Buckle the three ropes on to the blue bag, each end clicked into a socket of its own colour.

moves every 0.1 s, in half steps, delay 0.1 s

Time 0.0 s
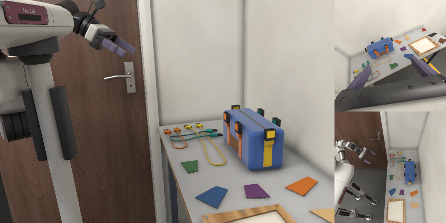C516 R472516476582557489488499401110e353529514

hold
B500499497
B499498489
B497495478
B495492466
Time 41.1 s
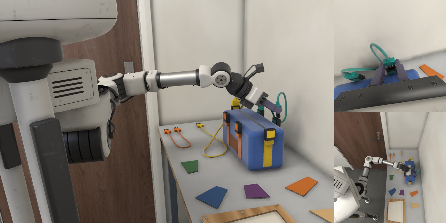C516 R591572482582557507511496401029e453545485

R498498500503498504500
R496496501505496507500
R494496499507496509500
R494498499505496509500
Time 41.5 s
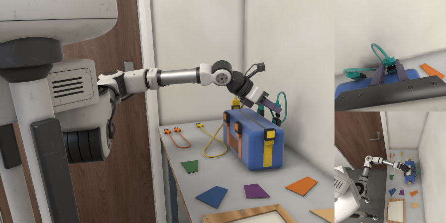C516 R590571482580560510513499401029e453543485

R496504501
R500506500501500504500
R502510502
R504510501
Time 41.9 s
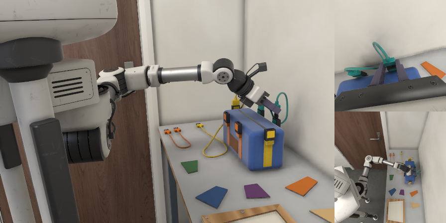C516 R589572482577563511514501401029e454540484

R502514500
R500518500
R500520500
R500520500
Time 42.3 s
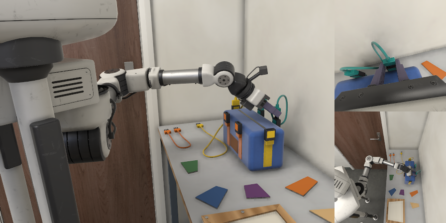C516 R590575482577563511514501401029e455542485

R500518500500500500500
hold
hold
hold
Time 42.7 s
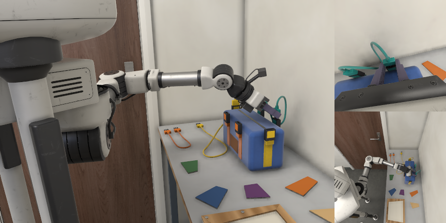C516 R590576482578561512514502401029e454543485

hold
R500506500500500502510
R500506500500500502505
hold
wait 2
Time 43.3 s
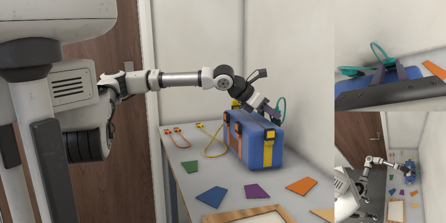C516 R590577482577562512514502401036e454543485

hold
hold
R500494500
R500490500
R500486500
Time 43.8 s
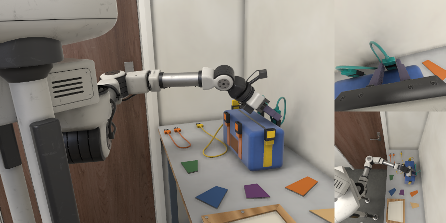C516 R590577482577563512514502401034e455543485

R500488500
R500490500
hold
hold
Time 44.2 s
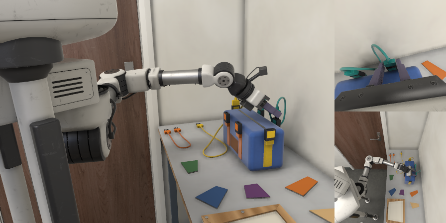C516 R590575482577563512514502401034e455542485

R500500500500500500466
hold
hold
hold
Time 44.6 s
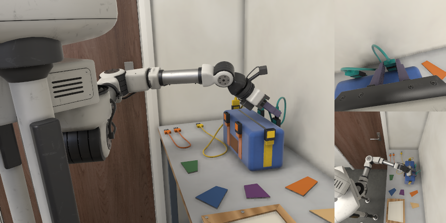C516 R590574482577563512514502401030e455542485

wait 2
R500506500
R502514500
R502528500498500502500
R504538501499500504500
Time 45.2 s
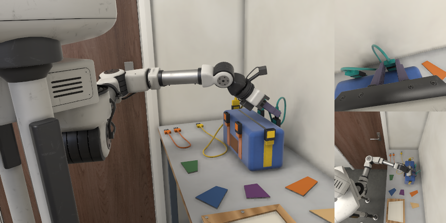C516 R590574482578562512514502401029e454542485

R504542501499500506500
R504544501
R504544501
hold
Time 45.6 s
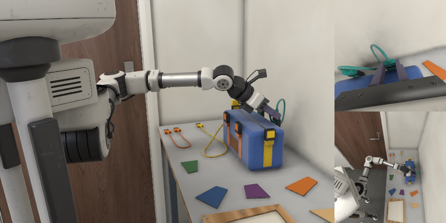C516 R590577482578562512514502401029e454544485

hold
R502522500
R502516500499500504500
R502510500
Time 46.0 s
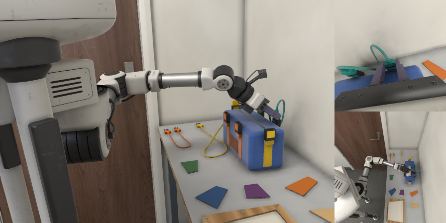C516 R590577482578562512514502401029e455544485

R500504500500500502500
R500500500
R500498500
hold
